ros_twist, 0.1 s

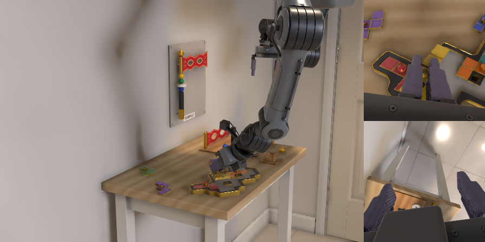R 364 -478 1007, 2 8 -100, -85 -53 -6, 94. L 192 315 831, 74 -28 -62, -36 -93 -1, 12. Base. Camera -472 1593 1333, 51 -83 -24, -85 -52 -1

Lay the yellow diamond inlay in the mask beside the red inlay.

right_twist: {linear: {x: 0.000, y: 0.000, z: 0.000}, angular: {x: 0.00, y: 0.00, z: 0.00}}
right_gripper: {position: 0.094}
left_twist: {linear: {x: -0.056, y: 0.020, z: -0.035}, angular: {x: 0.00, y: 0.00, z: 0.00}}
left_gripper: {position: 0.000}
cmd_vel: {linear: {x: 0.000, y: 0.000}, angular: {z: 0.00}}
